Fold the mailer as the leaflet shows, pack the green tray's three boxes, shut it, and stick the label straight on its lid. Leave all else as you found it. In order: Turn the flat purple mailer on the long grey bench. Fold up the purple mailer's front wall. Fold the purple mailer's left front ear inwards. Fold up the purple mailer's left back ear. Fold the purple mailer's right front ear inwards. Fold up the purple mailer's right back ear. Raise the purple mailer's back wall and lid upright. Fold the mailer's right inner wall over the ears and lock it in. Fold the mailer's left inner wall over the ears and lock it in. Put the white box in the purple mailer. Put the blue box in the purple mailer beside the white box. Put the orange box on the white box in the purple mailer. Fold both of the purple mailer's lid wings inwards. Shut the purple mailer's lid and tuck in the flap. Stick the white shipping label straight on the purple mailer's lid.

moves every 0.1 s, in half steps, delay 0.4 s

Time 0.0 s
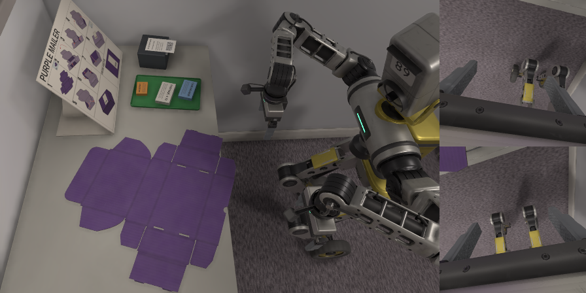C557 R553696402500600500493500600110e570653471 L573693316500600500493500600110e635635279

hold
R500496500 L500496500
R500486500e500486500 L500486500e500486500
R500472500e500472500 L500472500e500470500
R500460500e500460500 L500460500e500460500
R500452500e501456498 L500450500e501456502
R500450500e501456498 L500450500e501456502
R500456500e500458500 L500456500e500458500
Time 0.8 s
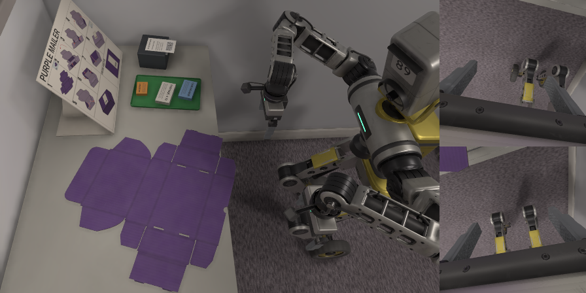C557 R553694402500600500493500600110e570652471 L573691316500600500493500600110e635634279

R500458500e500456500 L500458500e500458500
R500458500e500456500 L500458500e500458500
R500458500e500458500 L500458500e500458500
R500460500e500460500 L500460500e500460500
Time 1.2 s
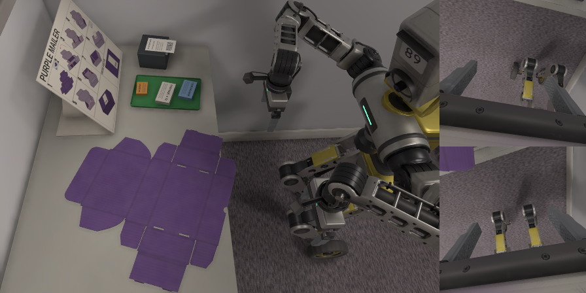C557 R553684402500600500493500600110e570643471 L573681316500600500493500600110e635625280

R500460500e500462500 L500462500e500460500
R500462500e500462500 L500464500e500460500
R500462500e500460500 L500460500e500460500
R500462500e500460500 L500460500e501462498
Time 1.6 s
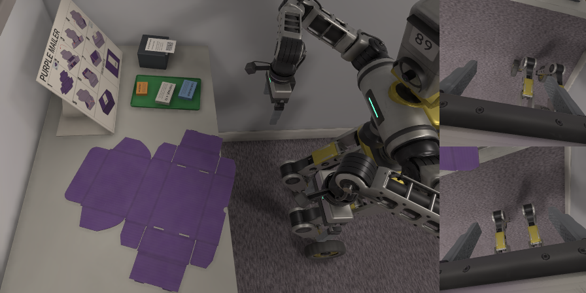C557 R553675402500600500493500600110e570634471 L573672316500600500493500600110e635616280

R500462500e500460500 L500464500e499462498
R500470500e498464501 L500472500e499462498
R500484500e499476502 L500484500e499474498
hold
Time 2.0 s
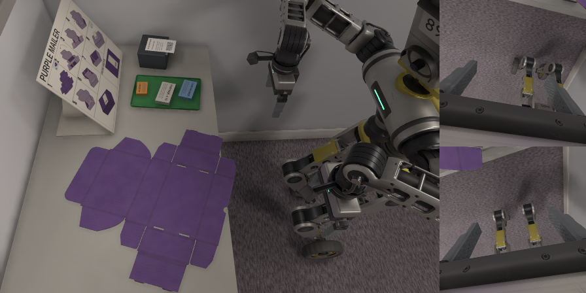C557 R553666402500600500493500600110e570625471 L573663316500600500493500600110e635607280

hold
hold
hold
hold
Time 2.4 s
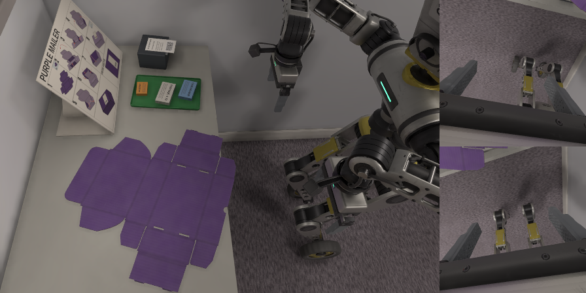C557 R553661402500600500493500600110e570618471 L573658316500600500493500600110e635600279

B503500501
B512500505
B524500512
B537501518
B548501522
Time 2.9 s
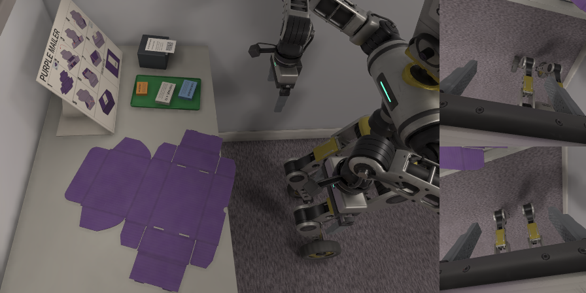C557 R553661402500600500493500600110e570618471 L573658316500600500493500600110e635600279

B557501526
B562501529
L500500500 B564502530
B563502529
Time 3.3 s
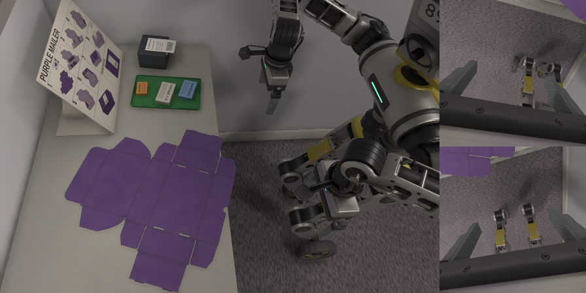C557 R544661398500600500490500600110e559618468 L566658312500600500490500599110e630600278

B560502528
B554501526
B545501522
B534501516
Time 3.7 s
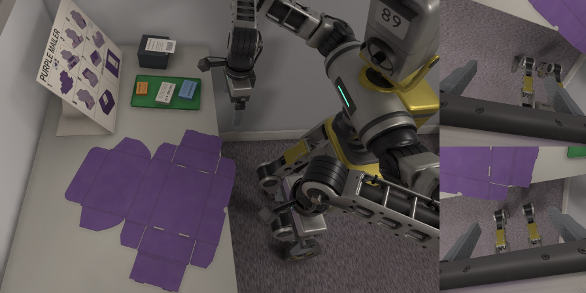C557 R518661386500600500482500598110e527618457 L548658303500600500482500598110e614600274

L502498501 B522501510
B510500505
hold
hold
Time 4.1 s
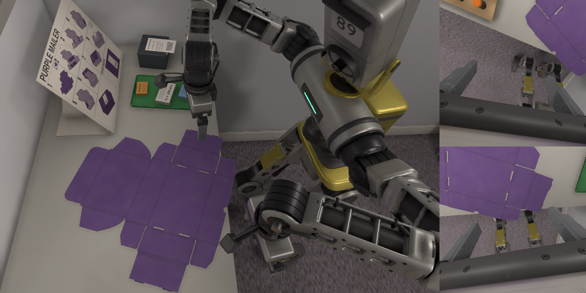C557 R495661373500600500474500597110e499618444 L532658292500600500474500597110e600600268

hold
hold
hold
hold
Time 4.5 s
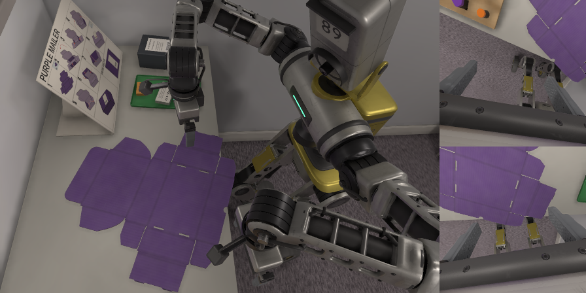C557 R490661369500600500472500596110e493618441 L528658289500600500472500596110e596600267

hold
R502500499
R506502493497502497500
R514502487492504491500
R522504481488508484500e500502506
R529502477485512481500e500500506
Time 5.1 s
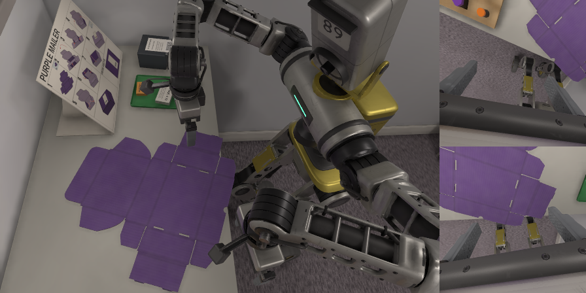C557 R491661370500600500472500596110e493618441 L528658289500600500472500596110e597600267

R538500469482514476500e500502508
R546496463480518469500e499506510
R550490456477524464500e499508510
R554480451475528457500e499510512
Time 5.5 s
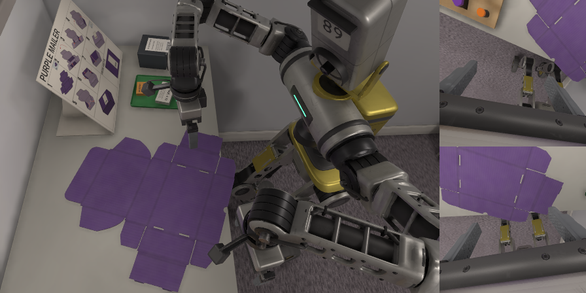C557 R493662367506600495476507597110e493619441 L528658289500600500472500596110e597600267

R557470448475532451500e497512510
R553458445474536445500e498512514
R546444441474542438500e499510516
R536432440476546431500e499514518
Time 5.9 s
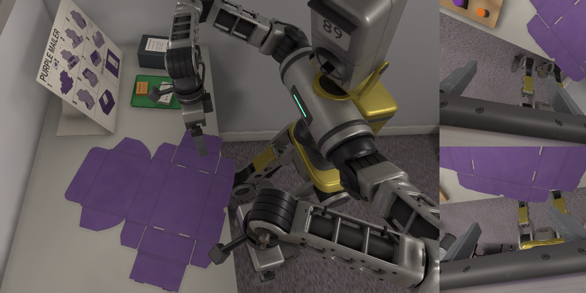C557 R503661359525594478493524597110e492619443 L528658289500600500472500596110e597600267

R521422442480550425500e499516518
R500414442482554418500e499516518
R478410446486558413500e499516518
R451414453490560405500e500516521
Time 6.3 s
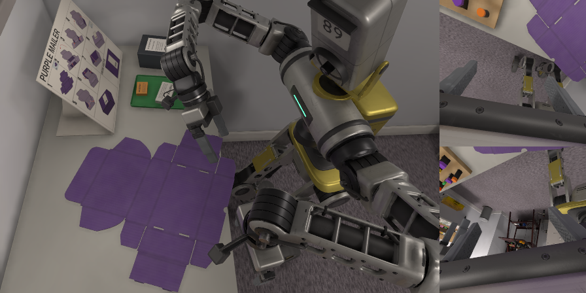C557 R514652347550572452531537587110e492621445 L528658289500600500472500596110e597600267

R426424460493562400500e500518521
R401440469496562397500e501518519
R382462483499564396500e501520519
R368490495502564392500e502518521
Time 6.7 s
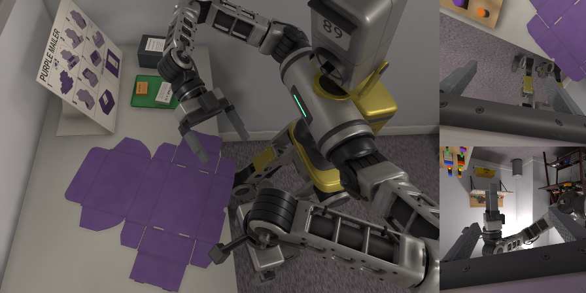C557 R515634335555531423578513561110e492624449 L528658289500600500472500596110e597600267

R362516510504564391500
R364548523506564392500
R374574539509564396500
R393598552512562399500e503516518
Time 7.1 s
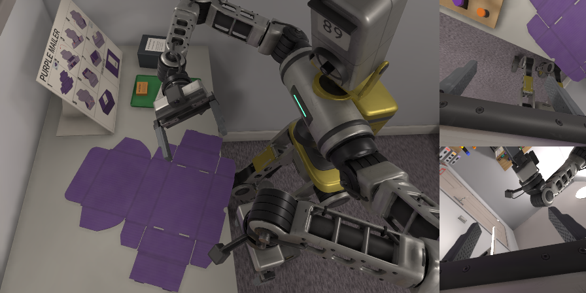C557 R495621328524498403583449521110e492628453 L528658289500600500472500596110e597600267

R413612564515562404500e503516518
R437624573520560410500e504510516
R462622583522558417500e504506514
R485620587524556424500e504506514
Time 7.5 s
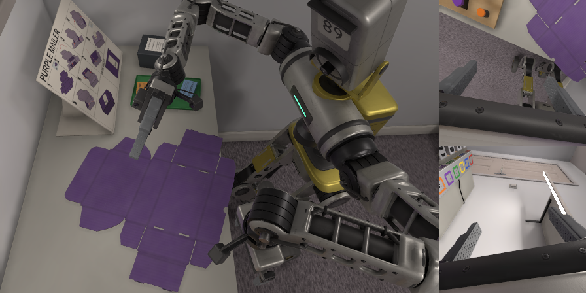C557 R467630333475504403522403491110e493630457 L528658289500600500472500596110e597600267

R505614591527552429500e504506514
R523604592527548435500e504508509
R537590590530544440500
R546576586530538446500
